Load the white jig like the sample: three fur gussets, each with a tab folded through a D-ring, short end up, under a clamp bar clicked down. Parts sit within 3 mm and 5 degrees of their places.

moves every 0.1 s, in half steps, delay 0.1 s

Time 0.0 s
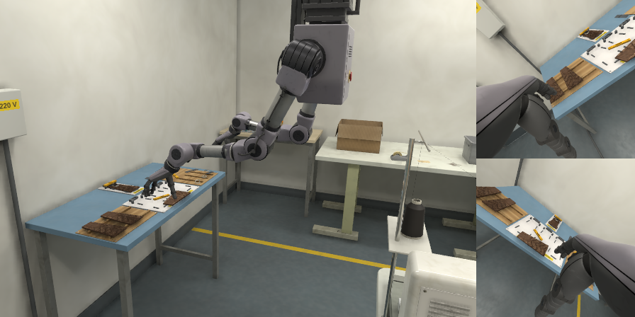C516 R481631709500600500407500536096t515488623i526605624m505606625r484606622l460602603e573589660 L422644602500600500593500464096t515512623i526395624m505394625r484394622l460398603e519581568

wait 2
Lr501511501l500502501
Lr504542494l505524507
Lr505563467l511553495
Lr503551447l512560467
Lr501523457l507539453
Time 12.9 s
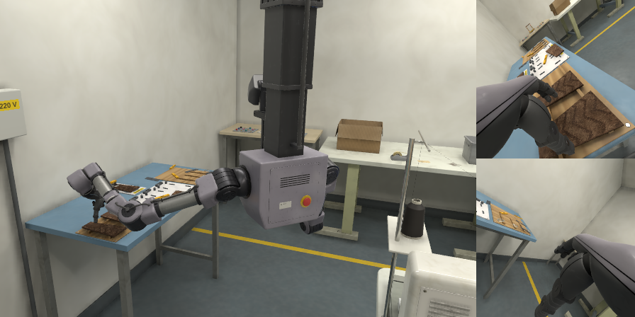C516 R553662729480588543463453580096t515488623i526605624m505606625r484606622l460602603e589694642 L353676617500600500464500407089t515505624i525402626m505401625r489460566l473463560e406645552

hold
R500502500 L500504500
L499516498
L499530494
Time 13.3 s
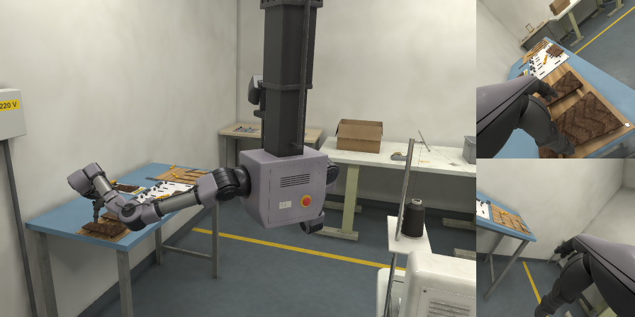C516 R553662729481588543463453580096t515488623i526605624m505606625r484606622l460602603e589694642 L353676617500600500464500407089t515505624i525402626m505401625r489460566l473463560e406645552

L500540491
L500546491502500499500
L500538496
L499528498
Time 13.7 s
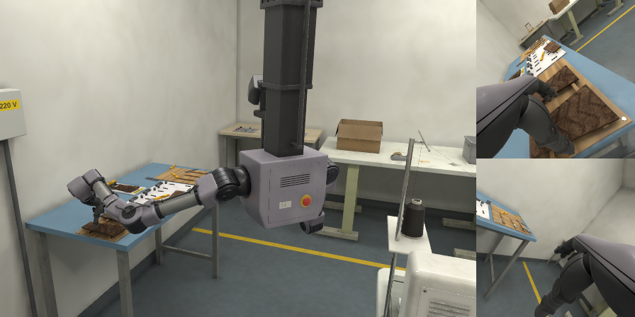C516 R553662729481588543463453580096t515488623i526605624m505606625r484606622l460602603e589694642 L353684616501600500464500407089t515505624i525402626m505401625r489460566l473463560e407647550

L499522498
L500516500
L500508500
hold
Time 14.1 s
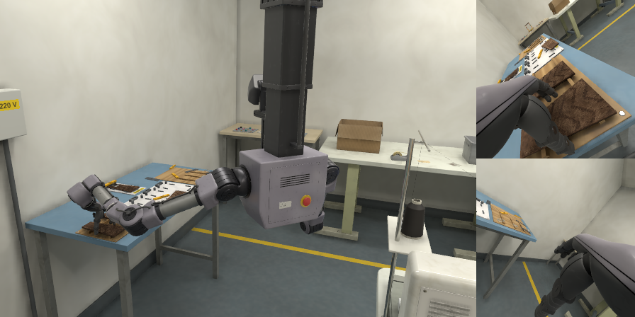C516 R553662729481588543463453580096t515488623i526605624m505606625r484606622l460602603e589694642 L353689616501600500464501407089t515505624i525402626m505401625r489460566l473463560e407649550

hold
Lt500498500m500502500
Lt500495500i500504500m500505500
hold
Lt500496500m500505500
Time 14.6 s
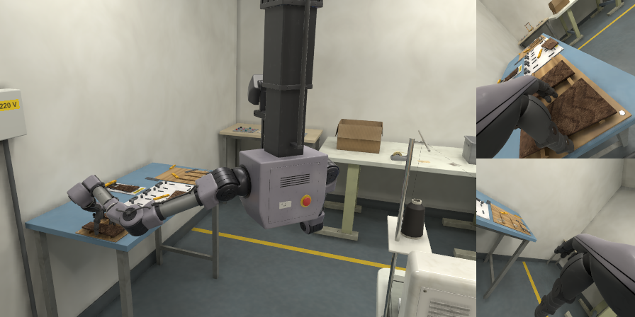C516 R553662729481588543463453580096t515488623i526605624m505606625r484606622l460602603e589694642 L353689616501600500464501407082t515502625i525404626m505405625r489460566l473463560e407649550

Lt500496500i500503500m500505500
Lt500496500i500503500m500505500
Lt500496500i500503500m500505500
Lt500501500i500503500m500501500
Lt500498500i500499500
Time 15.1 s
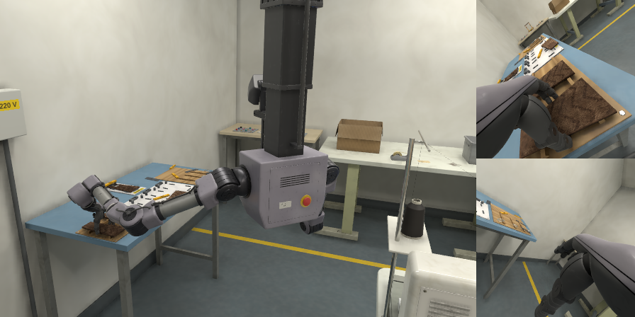C516 R553662729481588543463453580096t515488623i526605624m505606625r484606622l460602603e589694642 L353689616501600500464501407074t515498624i525408626m505410625r489460566l473463560e407649550

Lt500492500i500501500m500503500r500500499l500500499
Lt500486500i500503500m500505499r500500497l500500497
Lt500486500i500506500m500507499
Lt500487500i499508500m500509499r500500497l500500497
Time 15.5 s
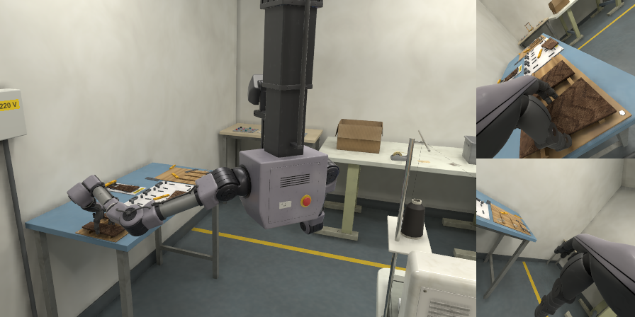C516 R553662729481588543463453580096t515488623i526605624m505606625r484606622l460602603e589694642 L353689616501600500464501407072t515496624i525408625m505410625r489460564l473463558e407649550

Lt501487500r500500497l500500498
Lt501486500l500500498
L500492500r500500497l500500498
L500484500
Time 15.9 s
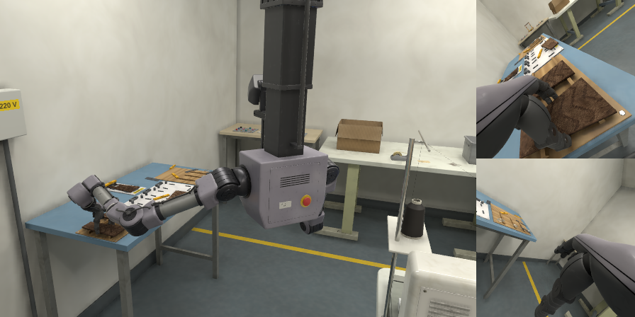C516 R553662729481588543463453580096t515488623i526605624m505606625r484606622l460602603e589694642 L353689616501600500464501407071t515496624i525409625m505411625r489460561l473463555e407649550

L500478500r500499497l500499498
L501476502500498500500
L505468509500496500500
L511462521499492498500t502486500r500499498l500499498
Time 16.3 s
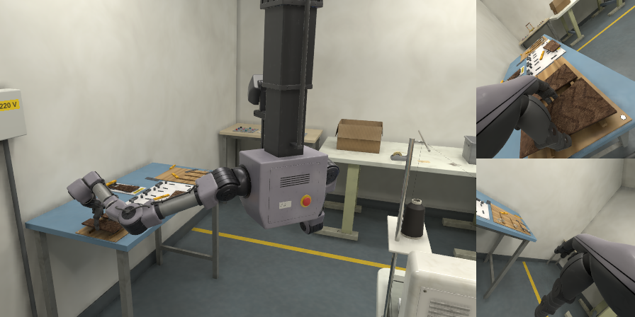C516 R553662729481588543463453580096t515488623i526605624m505606625r484606622l460602603e589694642 L353684616501600500465501406071t515496624i525409625m505411625r488459558l473462553e407647549

L524476542499486498500
L533498559499482498500
L535508558498482496500
L528508549499484498500
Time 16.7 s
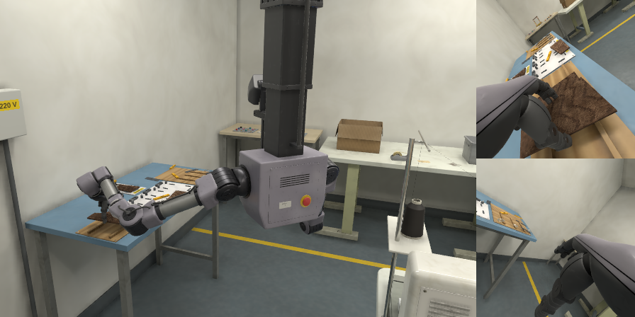C516 R553662729481588543463453580096t515488623i526605624m505606625r484606622l460602603e589694642 L357680624502600500473500404071t516496624i525409625m505411625r488458556l472461551e407649550

L518506534500488500500
L511504521501492497500
L506502511
L502500504500498500500
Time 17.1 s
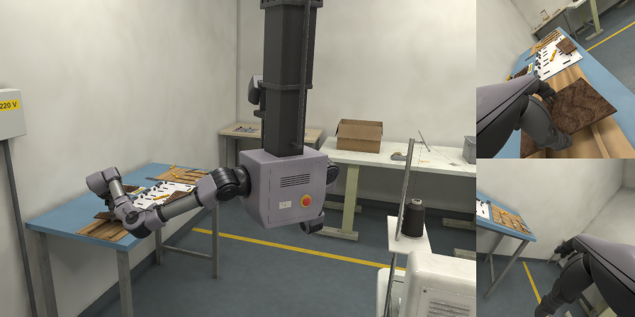C516 R553662729481588543463453580096t515488623i526605624m505606625r484606622l460602603e589694642 L362681632504600500483500401071t516496624i525409625m505411625r488458556l472461551e409653554

hold
hold
B501499500
B506495497
B515486493
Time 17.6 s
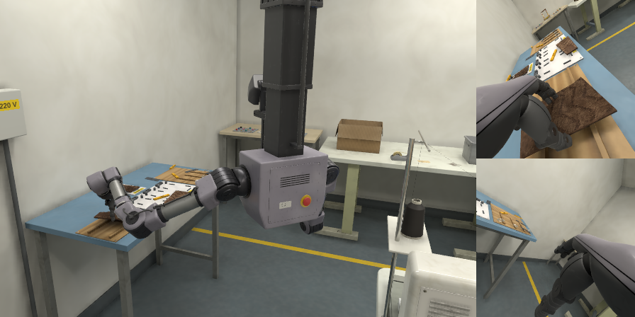C516 R553662729481588543463453580096t515488623i526605624m505606625r484606622l460602603e589694642 L363681633503600499484500401071t516496624i525409625m505411625r488458556l472461551e409654554

Lt500486500r500499500l500499500 B526476489
B535467486
B540462484
B542460482
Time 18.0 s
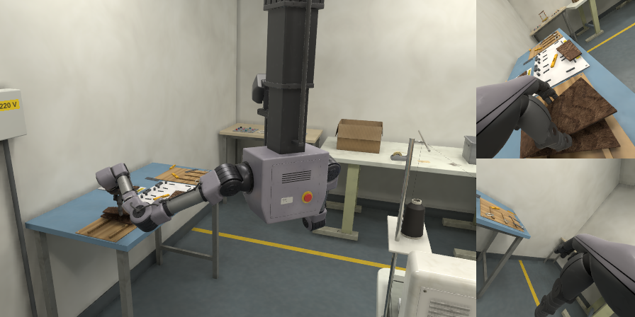C516 R562662741482588544466453581096t515488623i526605624m505606625r484606622l460602603e595695654 L369681651503600499481500402071t515496624i525409625m505411625r488457556l472460551e413654571

B541461482
B538464484
B531471487
B523479491
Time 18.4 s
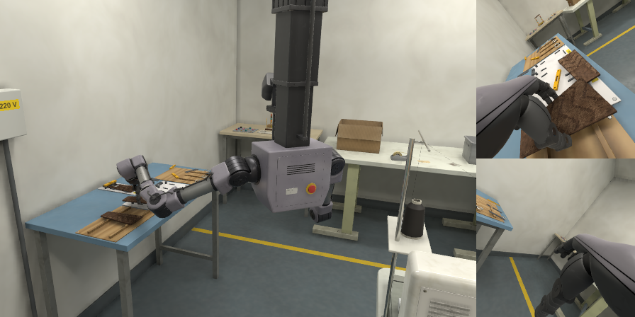C516 R580662764484588545470453583096t515488623i526605624m505606625r484606622l460602603e608694674 L382681684503600499475500403071t515496624i525409625m505411625r488457556l472460551e422654601

B511489495
B506495497
B511492496
B523483492
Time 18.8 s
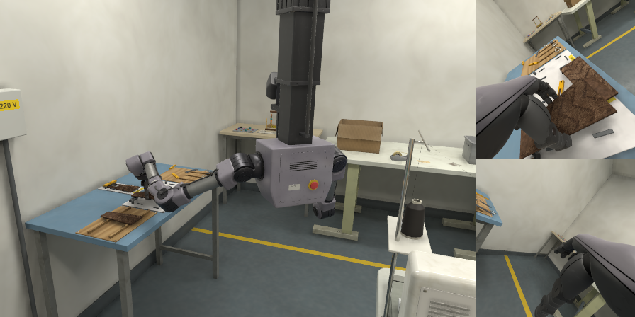C516 R587662771485588545472453584096t515488623i526605624m505606625r484606622l460602603e613694682 L387682695503600499473500404071t515496624i525409625m505411625r488457556l472460551e425654613

B535474487
B542468484
B547464483
B547464483
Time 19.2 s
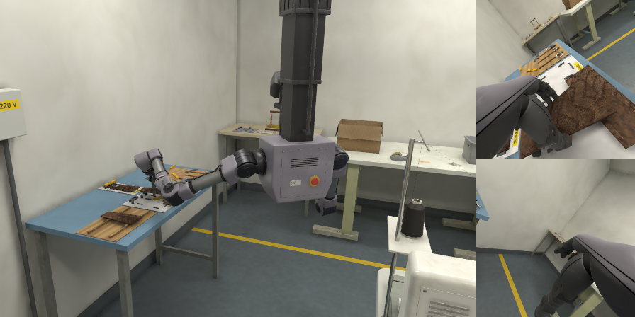C516 R597662786487588545475453584096t515488623i526605624m505606625r484606622l460602603e620694695 L395681717503600499470500405071t515496624i525409625m505411625r488457556l472460551e430654633

B544466484
B538471486
B529478489
B516488494
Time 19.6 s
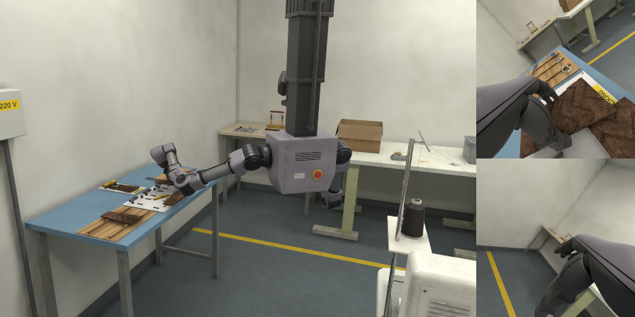C516 R612662805489588546478453585096t515488623i526605624m505606625r484606622l460602603e632694715 L407681745503600499466500406071t515496624i525409625m505411625r488457556l472460551e439654662

B506495498
hold
hold
hold
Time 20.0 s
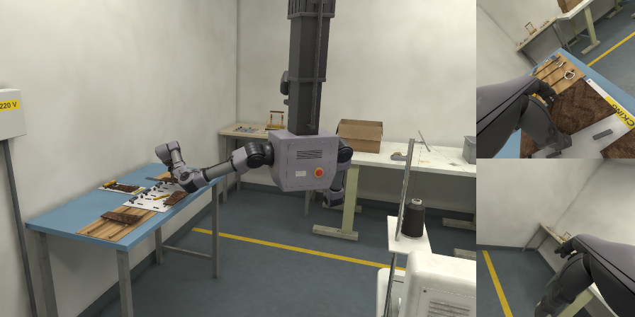C516 R617662812489588546480453586096t515488623i526605624m505606625r484606622l460602603e635694720 L411681755503600499465500406071t515496624i525409625m505411625r488457556l472460551e442654668

hold
hold
hold
L502518499506500499500
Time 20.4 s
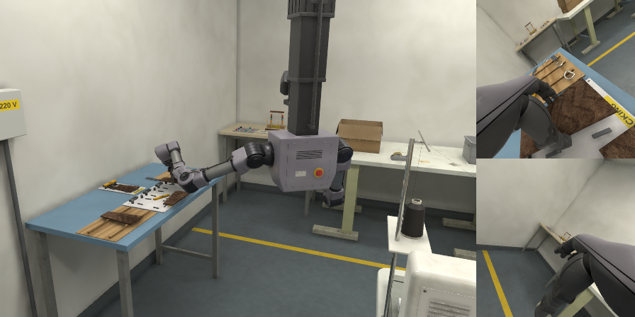C516 R617662811489588546480453586096t515488623i526605624m505606625r484606622l460602603e635694719 L411681754503600499465500406071t515496624i525409625m505411625r488457556l472460551e441654668

L502534499512502496500
L501540497512502496500
L497532499508500498500
L495522503504500500500
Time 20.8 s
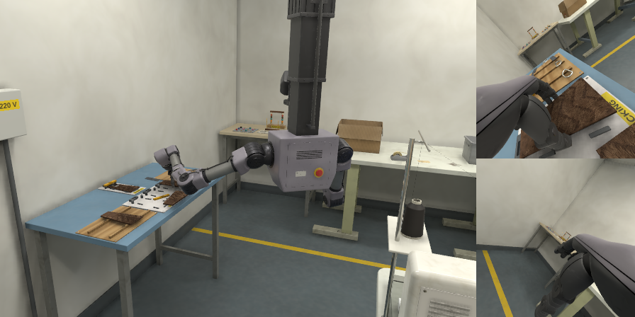C516 R617662811489588546480453586096t515488623i526605624m505606625r484606622l460602603e635694719 L411686754505600504464505407071t515496624i525409625m505411625r488457556l472460551e441654664

L493512504
L489504506
L488502504501500502500
L492504502502500504500
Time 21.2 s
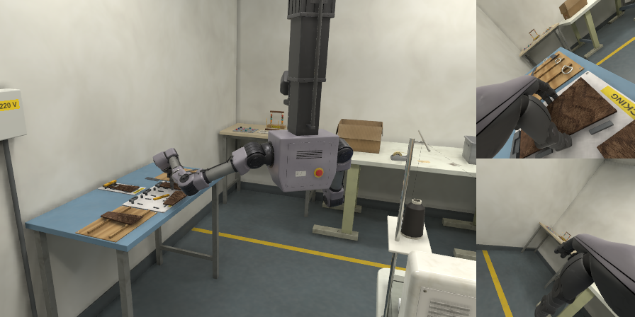C516 R617662811489588546480453586096t515488623i526605624m505606625r484606622l460602603e635694719 L410690755505600507464508407071t515496624i525409625m505411625r488457556l472460551e442655665

L497504499502500504500
hold
hold
L500502496
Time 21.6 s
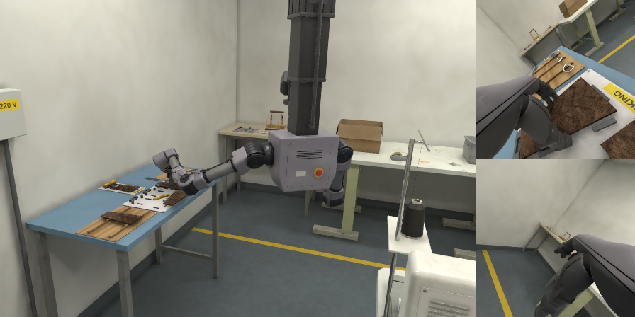C516 R617662811489588546480453586096t515488623i526605624m505606625r484606622l460602603e635694719 L409690755503600507464508407071t516496624i525409625m505411625r488457556l472460551e442655665

L499500494
L498500496499500503500
L499502498497500504500
L500502500495500503500
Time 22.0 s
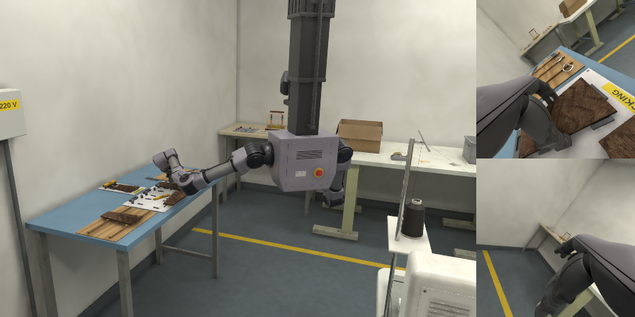C516 R617662811489588546480453586096t515488623i526605624m505606625r484606622l460602603e635694719 L409690755502600507464507407071t515496624i525409625m505411625r488457556l472460551e442655664

L500502500492500502500
L500502500493500504500
L500502500495500503500
hold
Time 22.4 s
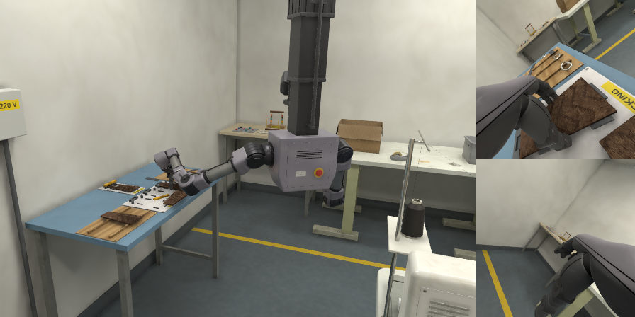C516 R617662811489588546480453586096t515488623i526605624m505606625r484606622l460602603e635694719 L409691755500600502463502407071t515496624i525409625m505411625r488457556l472460551e443657667

L500500500498500501500
hold
hold
Lt501490500i500505501m500506500
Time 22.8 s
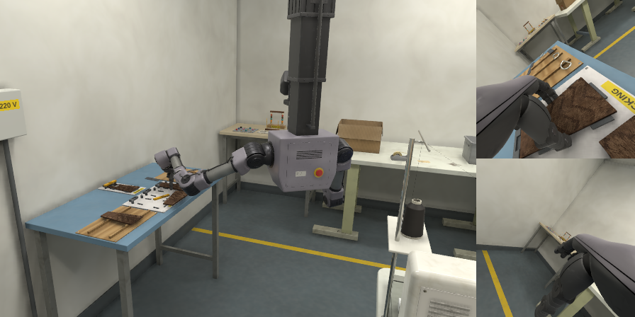C516 R617662811489588546480453586096t515488623i526605624m505606625r484606622l460602603e635694719 L409691755499600501463501407071t515496624i525409625m505411625r488457556l472460551e443657668

Lt500497500i500502500m500502500
Lt500501500i500499500m500499500
hold
Lt500501500i500499500m500499500
Lt500501500i500499500
Lt500503500i500497500m500497500
Lt500506500i501494500m500493500r500501503l500501502
Lt500506500m500493500r500501505l501502505
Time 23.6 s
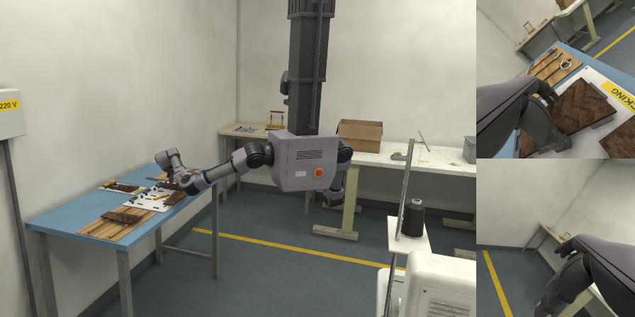C516 R617662811489588546480453586096t515488623i526605624m505606625r484606622l460602603e635694719 L409691755499600501463501407077t515499624i525406625m505408625r488457556l472460551e443657668

Li500498500r500501505l501502506
Lr500501505l500501505
Lr500501504l500500504
L500498500r500501504
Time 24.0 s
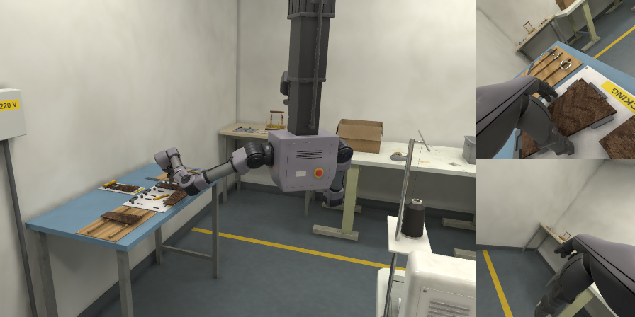C516 R617662811489588546480453586096t515488623i526605624m505606625r484606622l460602603e635694719 L409691755499600501463501407088t515505624i525401625m505402625r488458561l473462556e443657668

L500492500
L500484500
L496472500
L490464503
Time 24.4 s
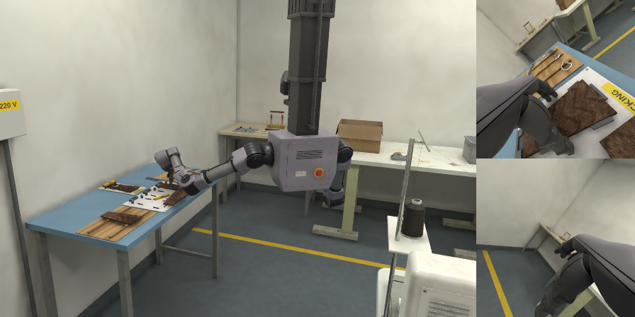C516 R617662811489588546480453586096t515488623i526605624m505606625r484606622l460602603e635694719 L409689755499600501463501407088t515505624i525402625m505402625r489459566l473462559e443656668

L468468508
L446476513
L443484516499498498500
L451490514
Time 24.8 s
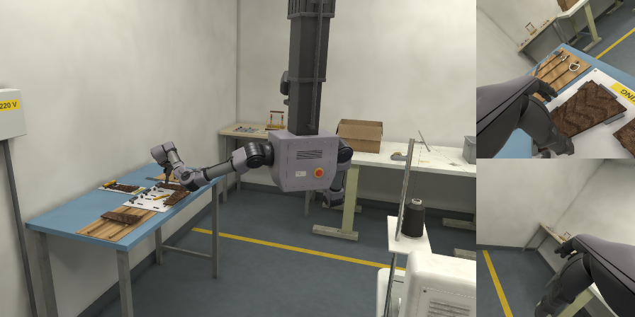C516 R617662811489588546480453586096t515488623i526605624m505606625r484606622l460602603e635694719 L402683756500600501463501407088t515505624i525402625m505402625r489459566l473462559e443653676

L466494509498500501500
L478498505
L488500504
hold
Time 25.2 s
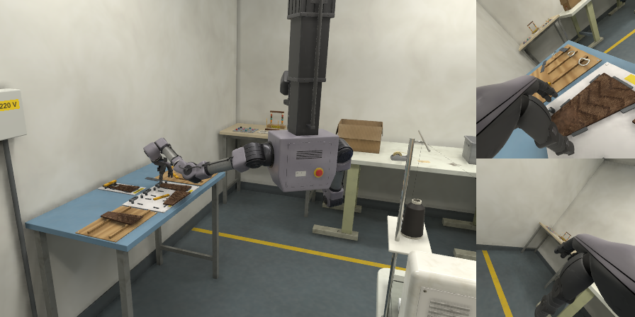C516 R617662811489588546480453586096t515488623i526605624m505606625r484606622l460602603e634694719 L394681758501600501464501407088t515505624i525402625m505402625r489459566l473462559e444648688

hold
hold
Lm500501500
Lt500502500i500498500m500514498
Lt500505500i500496500m500541483
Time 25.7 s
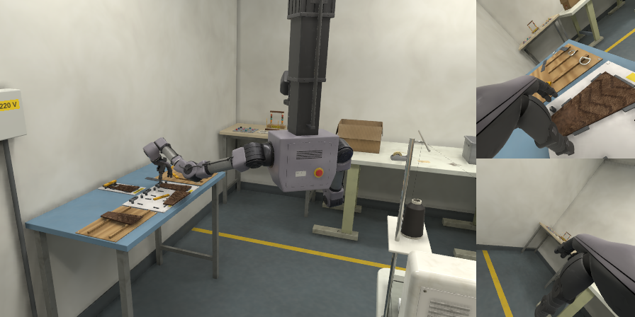C516 R617662811489588546480453586096t515488623i526605624m505606625r484606622l460602603e635694719 L393681759500600500464500407088t515505624i525402625m505402625r489459566l473462559e444647689

Lt500506499i500494499m500548464
Lt500505499m500537454
hold
Li500499500
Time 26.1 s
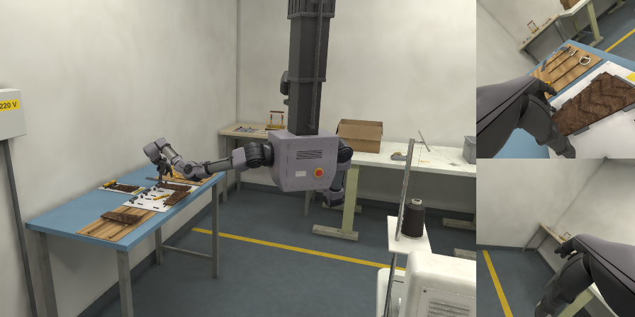C516 R617662811489588546480453586096t515488623i526605624m505606625r484606622l460602603e635694719 L393681759500600500464500407072t515511623i526396625m505452591r489459566l473462559e444647689

Lm500501495
hold
L497500499500496500500t500497501i499508501
L494500497500490500500t501494501i499511501
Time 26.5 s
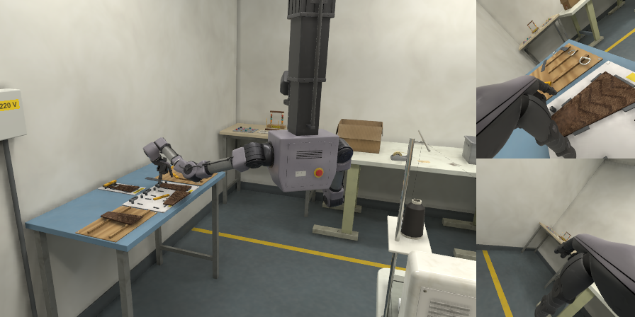C516 R617662811489588546480453586096t515488623i526605624m505606625r484606622l460602603e635694719 L393681759500600500464500407072t514512623i526395625m505457575r489459566l473462559e444647689

L488500495501482502500t501491501i499511500
L483500493501472502500t500489500i499509498
L478502493501466502500t500490499i499510494
L476502492502464504500t500489494i499510490
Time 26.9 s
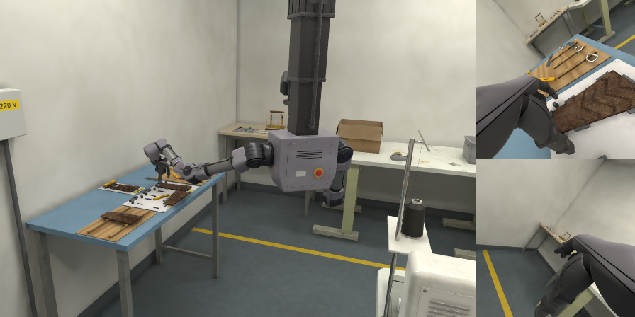C516 R617662811489588546480453586096t515488623i526605624m505606625r484606622l460602603e635694719 L391681758499600500477500403055t515502624i525409625m505457574r489459566l473462559e443650684

L476502492502462504500t500489489i499510487
L477502491502462504500t500489485i499509490
L476502492502462504500t500490489i499509494
L476502492502462504500t500491494i500503498
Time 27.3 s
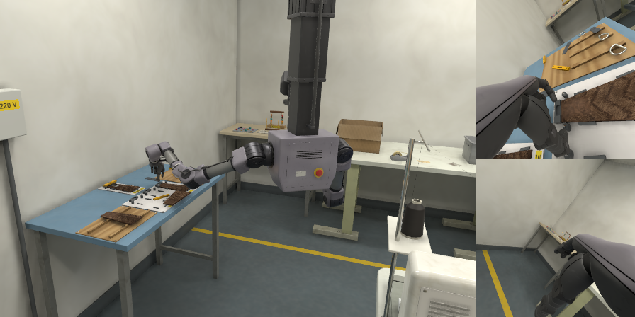C516 R617662811489588546480453586096t515488623i526605624m505606625r484606622l460602603e635694719 L386682756497600501506501400033t515487614i524423611m505457574r489459566l473462559e442652676

L476502492500462504500t500496499i500503500
L475502491500462504500t500496500i500502500
L476502492500462504500t500498500m500500499
L476502492500462504500t500499500m500499500
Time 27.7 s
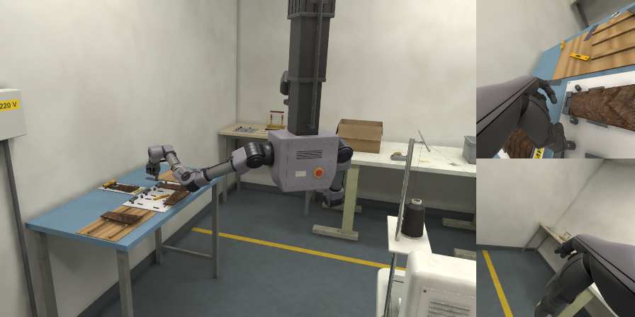C516 R617662811489588546480453586096t515488623i526605624m505606625r484606622l460602603e635694719 L380682754494600500534502406023t515480608i523428610m505457574r489459566l473462559e443655673

L477502494499462503500i500501500m500499500
L476502492499462503500t500497499i500504499m500500499r500500499l500500499
L476502492497462504500t500499500i500499500m500501500r500501500l500501500
L476502492497462504500i500499500
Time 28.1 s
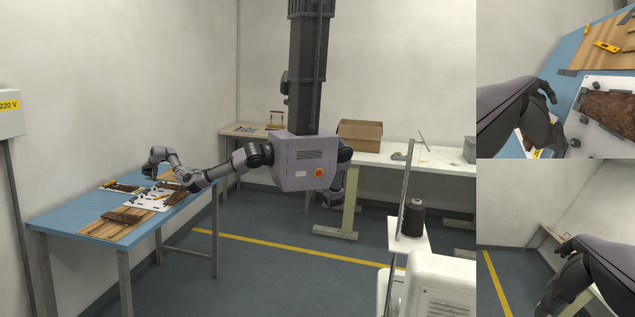C516 R617662811489588546480453586096t515488623i526605624m505606625r484606622l460602603e635694719 L374682752492600498560503420020t516478608i523430609m505456574r489459566l473462559e445657675

L477502494498462505500t500501501m500500501r500500501l500500501
L477502494497462504500t500501500
L476502492497462504500
L474502493497464504500
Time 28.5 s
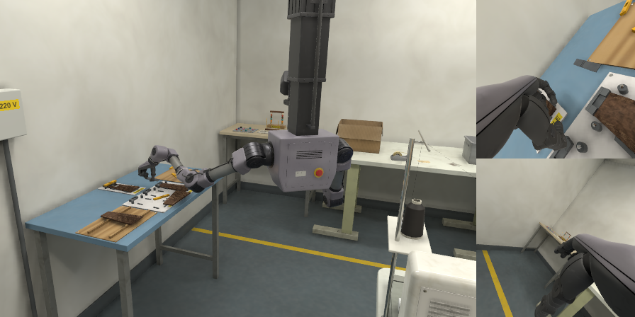C516 R617662811489588546480453586096t515488623i526605624m505606625r484606622l460602603e634694719 L369683750491599494580504441020t515478609i523429609m505457574r489460566l473462560e448659683

L478502493497468504500
L484500495497472504500
L487502496498478501500
L490502498498486501500
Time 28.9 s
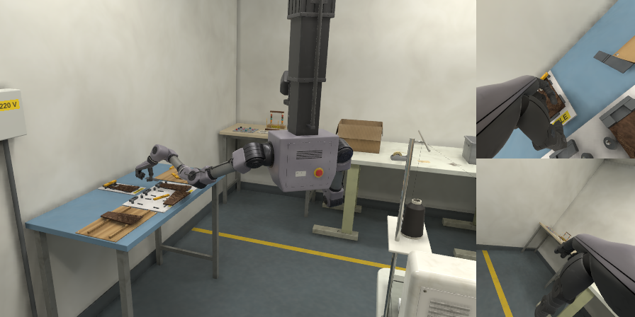C516 R617662811489588546480453586096t515488623i526605624m505606625r484606622l460602603e634694719 L364683749491599490593505462020t515478608i523429609m505456575r489460566l473462560e450657691

L493500499498492501500
hold
hold
hold
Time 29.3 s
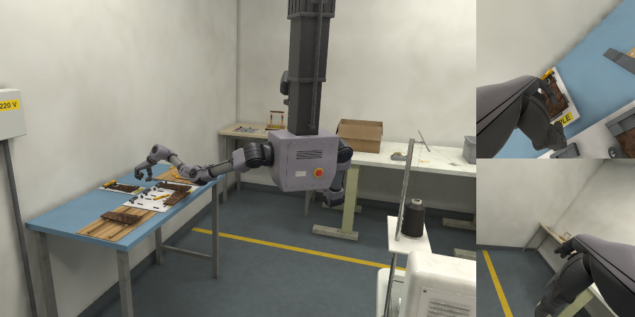C516 R617662811489588546480453586096t515488623i526605624m505606625r484606622l460602603e635694719 L363683748492599489595505469020t515478608i523429609m505456575r489460566l473462560e451655695

B504498495
B514492483
L503500505 B526483468
B535478458
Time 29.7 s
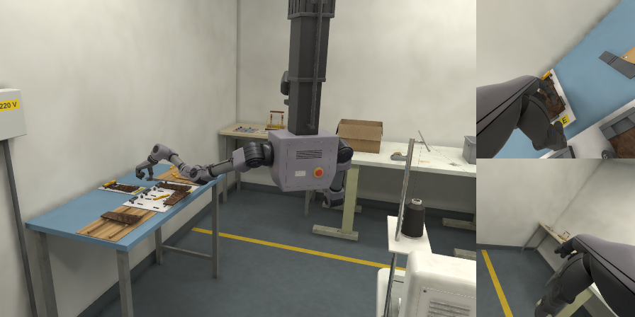C516 R620663812490588546482453586096t515488623i526605624m505606625r484606622l460602603e636694721 L365683754491599489594505467020t515478608i523429609m505456575r489460566l473462560e452655700

B535478459
B525484470
B512493486
B510496489
